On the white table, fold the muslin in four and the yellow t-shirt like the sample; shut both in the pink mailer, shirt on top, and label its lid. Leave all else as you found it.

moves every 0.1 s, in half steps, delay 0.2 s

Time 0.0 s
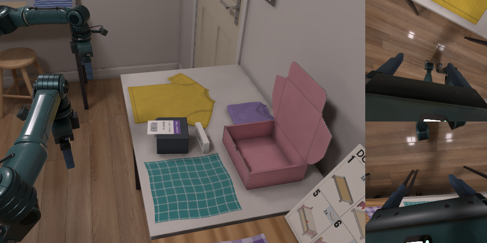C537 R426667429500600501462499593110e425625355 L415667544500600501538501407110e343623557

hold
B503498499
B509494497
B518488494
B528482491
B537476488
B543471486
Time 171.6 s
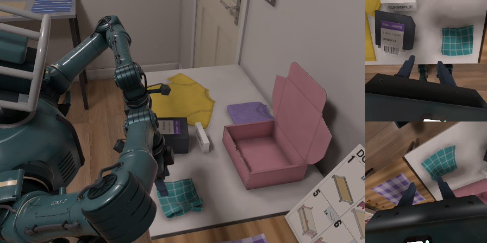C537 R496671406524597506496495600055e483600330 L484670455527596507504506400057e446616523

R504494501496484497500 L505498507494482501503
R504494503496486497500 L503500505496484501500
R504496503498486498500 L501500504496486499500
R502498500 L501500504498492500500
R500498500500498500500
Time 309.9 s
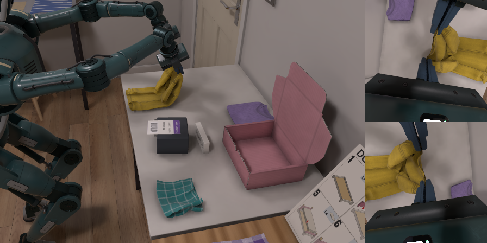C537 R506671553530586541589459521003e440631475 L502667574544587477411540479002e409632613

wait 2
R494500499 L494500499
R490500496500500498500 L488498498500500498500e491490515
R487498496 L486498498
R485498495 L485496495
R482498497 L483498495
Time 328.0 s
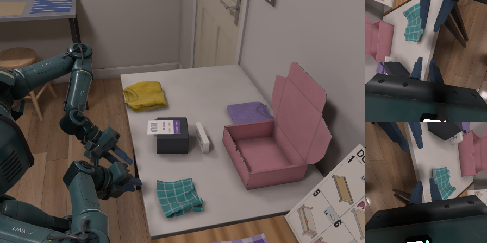C537 R474695424557567547569429517019e465638330 L466695444573566484432571484019e416644525

B500484500
B500487500
B500490500
B500492500
B500495500
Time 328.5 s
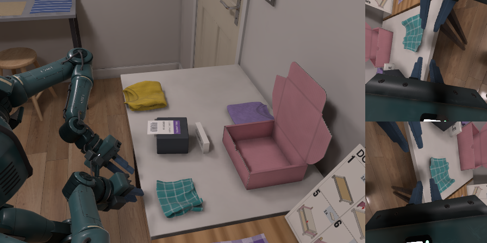C537 R477695415557567547569429517019e467638320 L468695435573566484432571484019e418644516

hold
hold
R506498501500500502500 L506498501500500502500
R514494500499500504500 L514496500499500504500
R518494501499500506500 L522494500499500506500
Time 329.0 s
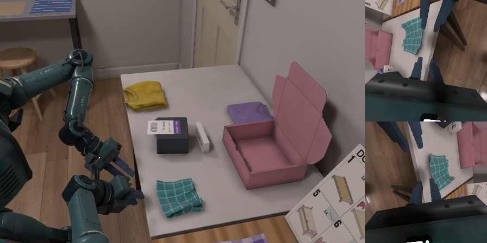C537 R477695413557567547569429517019e468638318 L468695433573567484432571484019e419644514

R520494501499500506500 L524494500499500506500
R524494500499500508500 L526494500497500508500
R526494500499500508497 L529496499497502508497
R528494501499500508500 L531496499497502508500
R530494501497500508500 L533496499496500510500
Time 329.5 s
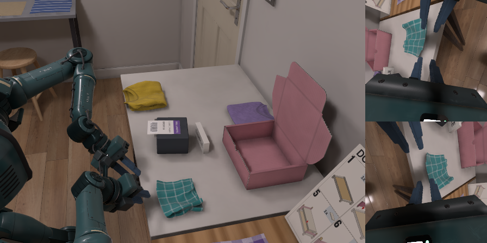C537 R482694413554570546572433518019e467636317 L474694433570570484428567483019e419642514

R532496501496500510500 L535496500498500510500
R532498501498500510500 L536498500498500510500
R534498502498502512500 L539500498496500510500
R536500500498502512496e499486506 L539500498496500512496e514488486
R536502500498500510500 L539502498496500510500e515488484
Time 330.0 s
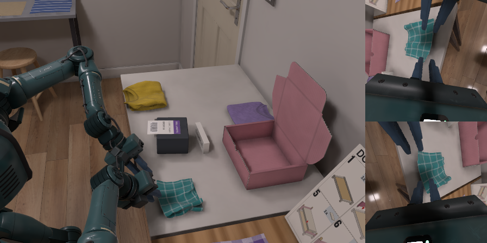C537 R490692413548576545578440519016e466633316 L483693433563575482423561482016e421639512

R539504498498500510494 L541502499498500510500
R539506498496500510500 L541506497498500510500
R537510498496500510500 L541508497496500510497
R531512499499500508500 L537512496496500510500
R526512500499500508500 L533514499499500508500
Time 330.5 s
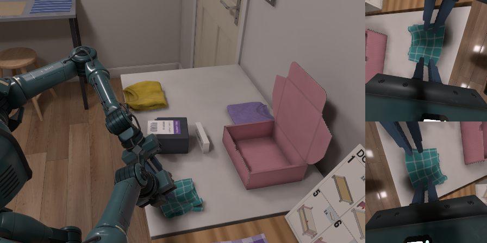C537 R500693413540581543583448520009e466631318 L494694432556581480417552480012e426637507

R518514501499500506500 L522516500499500506500
R512516502499500504500 L516516501499500506500
R508518501 L510518502
R506520501 L506520501
R502522500 L504522503
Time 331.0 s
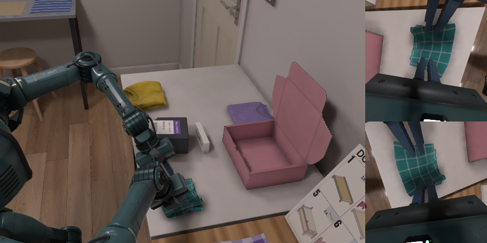C537 R506697413534584542587454520009e468634320 L502698432549584478413545479009e430640502

R502518500 L502520500
R502510500 L502512500
hold
R500500500500500500497
hold
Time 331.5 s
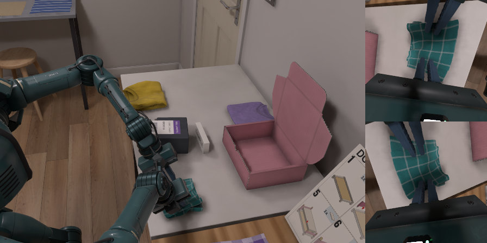C537 R507701414534584542587454520009e468636321 L503703432549584478413545479009e430642502

hold
R500500498500500500506
hold
R500500500
hold
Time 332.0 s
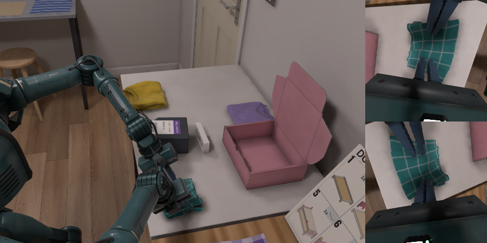C537 R507701413534584542587454520004e468636321 L503703432549584478413545479009e430642502

hold
hold
hold
R498500500
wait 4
R502502500 L500502500
R502504500
R500504502 L502504498
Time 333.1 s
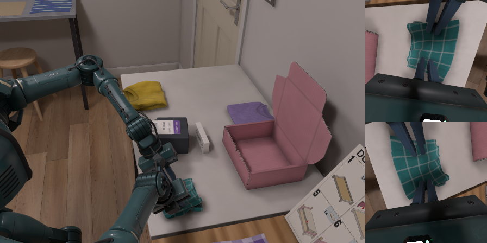C537 R507701413534584542587454520008e468636321 L503703432549584478413545479009e430642502

R500504502
R502504502
L500502500
R502502500 L502504500
R502502502 L502504498
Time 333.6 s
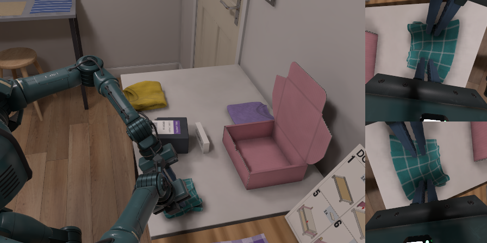C537 R507702414534584542587454520008e468637321 L503703432549584478413545479009e431643502

R502504502
L500502498
R500502500 L502502500
R500502502 L502502500
L500502500
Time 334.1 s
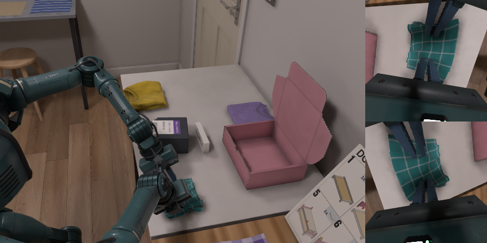C537 R508703414534584542587454520008e469637322 L503704432549584478413545479009e431643501

hold
hold
R500502500 L500502500
R502506498 L500504500
R502508498 L500506502
R502510498
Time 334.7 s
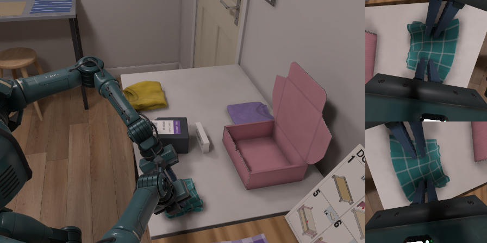C537 R508703414534584542587454520008e469637322 L503704432549584478413545480009e431643501

R498510498 L498506502
R494508497 L494508501
R490508496 L490508500
R486510498 L488508500
R484510497 L486510500
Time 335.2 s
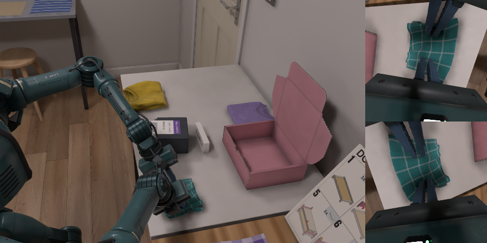C537 R507703414535584542586454520007e469638321 L502704432550584478414546479008e430644502

R482512497498500502500 L484510499
R480512497 L482512501
R478514496 L480514501
R476514498 L480514501
R476516498 L478516498
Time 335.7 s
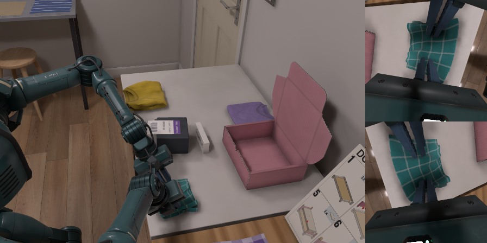C537 R503703414535584542586453520007e468637320 L499704432550584478414546479008e429644504

R474516498 L478516498
R474516498 L476518500
R474518498 L476518500
R474518496 L476520500
R476518496 L476520500
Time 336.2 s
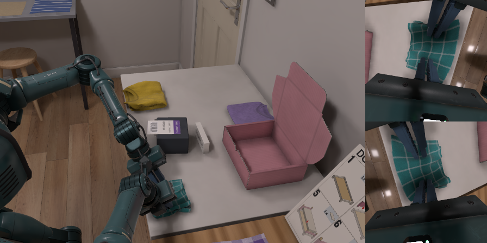C537 R498704414536583542586453520006e468638319 L494704431551583478414547479007e428644505

R476520496 L478520500
R478520496 L480522501
R478518496 L480522501
R480518497 L480520501
R484518497 L482520501
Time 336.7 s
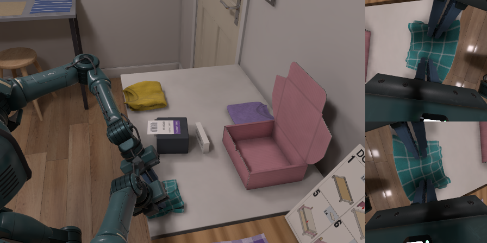C537 R493704413536583542586453520006e468638318 L489704431551583478414547479007e426644507

R488518498 L488520502
hold
R494518497
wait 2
R492516497 L491518503
R490514496 L490516500
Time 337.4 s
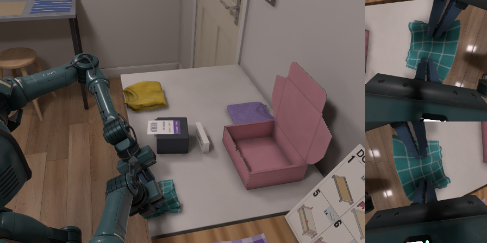C537 R490704413536583542586453520006e467638318 L487704431551583478414547479007e425644508

R487512496 L486514500
R483512495 L484514499
R487506496 L486508500
R494500497 L492502499
R498494500 L498494500
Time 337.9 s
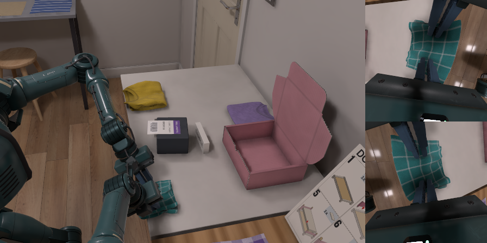C537 R488704413535584542586453520007e467638317 L485704430550583478414546479007e425644508

R500486500 L500488500
R500480500 L502482500
R500482500500500500504 L502484500500500500503
R500490500500500498500 L500488500500500498500
R500494500501500496504 L498492502501500496507
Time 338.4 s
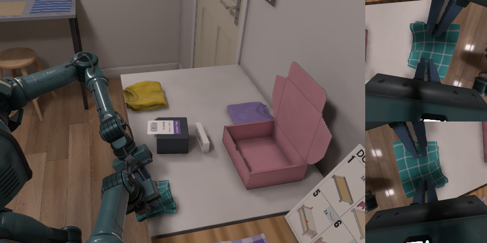C537 R487701412534584542587454521008e467636317 L484702430549584478413545479009e425643508

R494496497501500494500 L494494501501500492500
R490498496501500492504 L488496498504500490503
R485500493503500492500 L481500495503500492500
R479500492504500490504 L477498494504500490504
R475498492502500490500 L474498496504500490500
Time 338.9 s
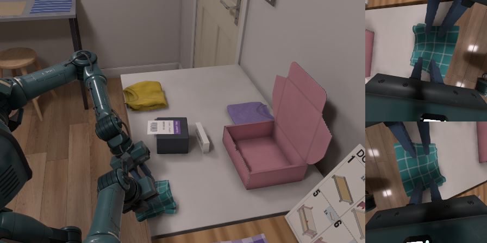C537 R486699412538582542585451520019e466636316 L483700430553582479416550480019e424642509

R475498492502500490504e498500498 L472498495502500490504
R477500492502500490500 L472500495502500490500
R477502494502500490508 L475500494504500490509
R479504494502500490500 L479504494504500490500
R481506495504500490509 L481508495504500490509
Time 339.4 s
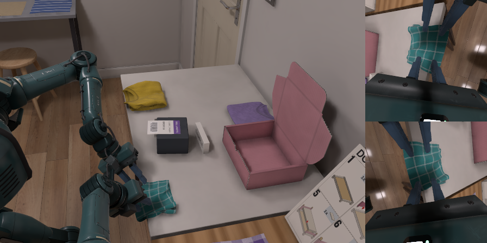C537 R480698410545578544580443519027e466637314 L476699429560577481420557481027e423643510

R483514495504500490500 L482514497504500490500
R484518497502500490508 L483518495502500490508
R486520498502498490500 L487520496502500490500e505514497
R490520498502500490507e503520505 L492520499501500492507e505514495
R496518497e503514507 L498518498501500494500
